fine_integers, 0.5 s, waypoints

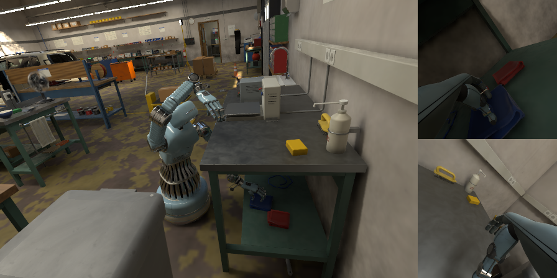R 527 95 1009, 0 0 -100, 100 0 0, 108, tips 16 23 126, 25 155 127, 7 155 127, -11 156 122, -28 156 103. L 594 337 291, 10 7 -99, -83 -54 -12, 48, tips 16 -57 127, 25 -121 127, 6 -122 127, -11 -122 122, -28 -125 106. Camera 1452 -525 1417, -77 46 -44, 56 82 -12
52698,9480,100863,-22215,-22206,1,10800,1608,2282,12634,2492,15525,12730,654,15509,12730,-1140,15581,12246,-2804,15588,10298,59440,33731,29083,-26610,14495,-867,4761,1635,-5737,12749,2483,-12139,12724,644,-12157,12705,-1125,-12249,12224,-2756,-12495,10636

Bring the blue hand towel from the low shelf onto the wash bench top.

52688,9396,100782,-22200,-22220,13,10800,1608,2282,12634,2493,15526,12730,655,15507,12731,-1141,15580,12247,-2804,15589,10297,57089,32438,28483,-27697,15064,62,4063,1641,-6047,12750,2483,-11839,12724,643,-11853,12708,-1125,-11918,12225,-2755,-12158,10634
